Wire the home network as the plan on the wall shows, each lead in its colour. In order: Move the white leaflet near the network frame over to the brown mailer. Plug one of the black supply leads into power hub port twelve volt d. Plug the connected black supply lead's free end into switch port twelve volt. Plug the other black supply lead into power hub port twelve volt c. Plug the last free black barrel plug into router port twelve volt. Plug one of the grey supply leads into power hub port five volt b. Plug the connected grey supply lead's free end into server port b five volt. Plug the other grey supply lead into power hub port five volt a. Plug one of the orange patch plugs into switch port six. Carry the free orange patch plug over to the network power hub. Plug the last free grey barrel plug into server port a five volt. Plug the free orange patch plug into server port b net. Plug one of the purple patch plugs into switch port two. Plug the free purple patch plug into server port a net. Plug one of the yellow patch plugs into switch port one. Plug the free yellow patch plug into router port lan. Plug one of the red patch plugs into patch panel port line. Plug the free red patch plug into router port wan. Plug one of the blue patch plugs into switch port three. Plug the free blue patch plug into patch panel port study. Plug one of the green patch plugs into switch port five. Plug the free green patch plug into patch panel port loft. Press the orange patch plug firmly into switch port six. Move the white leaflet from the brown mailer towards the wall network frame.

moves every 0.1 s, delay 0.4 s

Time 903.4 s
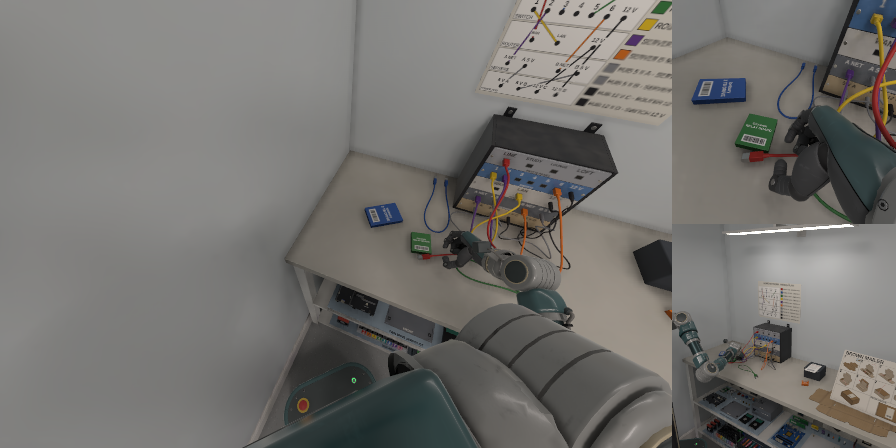C555 R574649329451586514527500596015t517526606i517568608m506544575r490540566l478539560e585612216

R493504481500496499500
R491501475500495500500l501500500
R491501474500495501500
R492501474500495501500
R491500476499495501500l500499499
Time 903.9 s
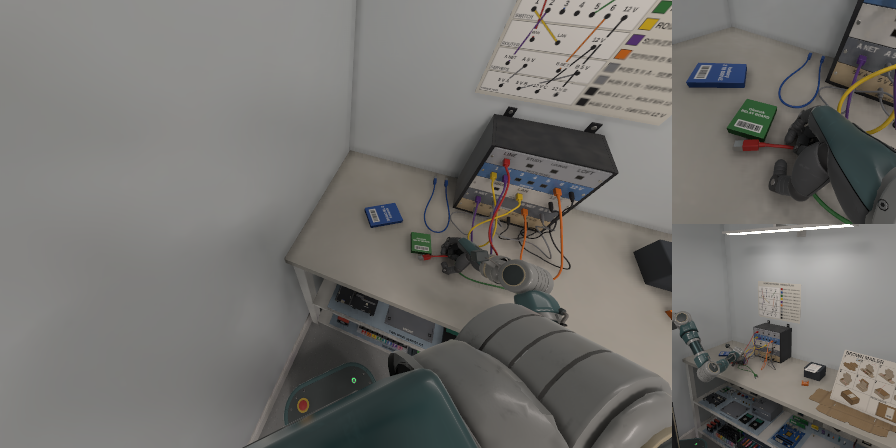C555 R575657328451587511521500598015t517526606i517568608m506544575r490540566l478539560e586612218

R491496481499493502500
R492491489500491503500
R494485501500489504500
R496482510500488505500
R497484512500490505500
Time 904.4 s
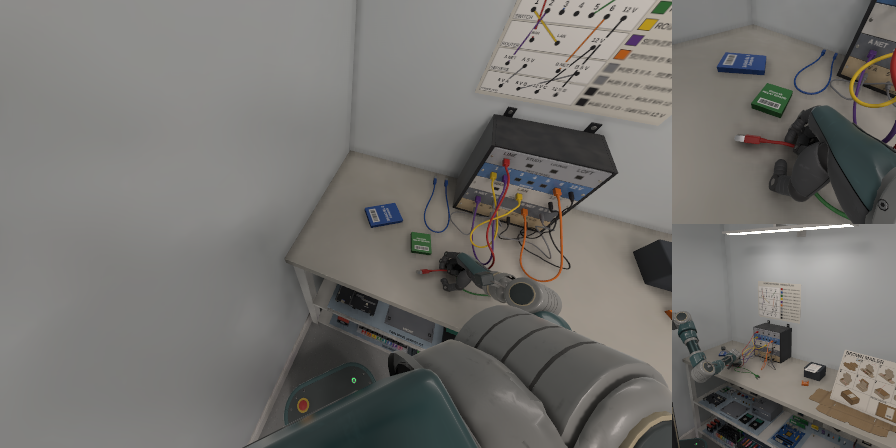C555 R571657316450587506512500599015t517527606i517568608m506544575r490540566l479539560e584607208

R497488510500492504500
R497493505
hold
hold
hold
